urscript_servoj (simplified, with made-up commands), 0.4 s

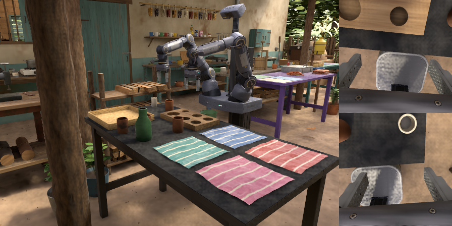R joints -7 29 -1 76 -20 78 11, 523 -224 205, -1 1 -100, 0 -100 -1, 84. L joints -18 36 3 77 -21 76 28, 519 98 185, 0 0 -100, 0 -100 0, 101. Torso joints 439. Base. Camera 1643 1302 480, -59 -76 -27, -79 61 -1
right: servoj([-0.1202, 0.5072, -0.0094, 1.3277, -0.3433, 1.3635, 0.1921])
right: rq_move(61)
left: servoj([-0.3176, 0.6301, 0.0486, 1.3402, -0.3685, 1.3195, 0.4801])
left: rq_move(21)
set_torso([0.439])
set_base([0.000, 0.000, 0.0000])

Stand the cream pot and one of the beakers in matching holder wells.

right: servoj([-0.0549, 0.6250, -0.0246, 1.2154, -0.3461, 1.3245, 0.1210])
right: rq_move(77)
left: servoj([-0.4213, 0.8487, 0.0567, 1.0700, -0.3616, 1.3933, 0.5587])
left: rq_move(30)
